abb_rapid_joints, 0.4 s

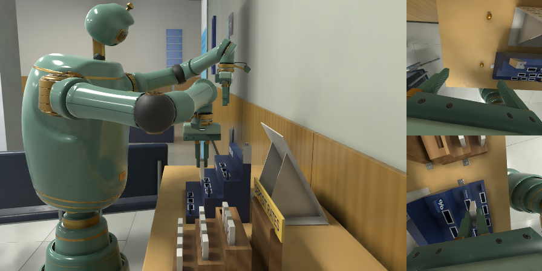R joints 94 28 -83 111 -133 117 -57, 438 -85 170, 1 0 -100, -99 -17 -1, 11. L joints 115 61 -83 98 156 -141 94, 477 352 323, 0 0 -100, 0 -100 0, 110. Torso joints 280. Base. Camera 580 -1152 441, -13 98 -17, 99 13 1
T_ROB_R: MoveAbsJ [93.8,28.4,-83.3,111.2,-133.4,117.4,-57.2], vmax, fine, tool0;
T_ROB_R: g_MoveTo 10.8;
T_ROB_L: MoveAbsJ [115.5,61.1,-82.9,98.1,155.7,-141.1,94.2], vmax, fine, tool0;
T_ROB_L: g_MoveTo 110.0;
Set_torso [280.5];
Set_base [0.0,0.0,0.0];

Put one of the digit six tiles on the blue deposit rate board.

T_ROB_R: MoveAbsJ [91.3,13.8,-83.5,108.8,-137.2,119.2,-46.3], vmax, fine, tool0;
T_ROB_R: g_MoveTo 0.0;
T_ROB_L: MoveAbsJ [115.4,61.1,-82.8,98.1,155.7,-141.0,94.2], vmax, fine, tool0;
Set_base [0.1,0.2,0.0];
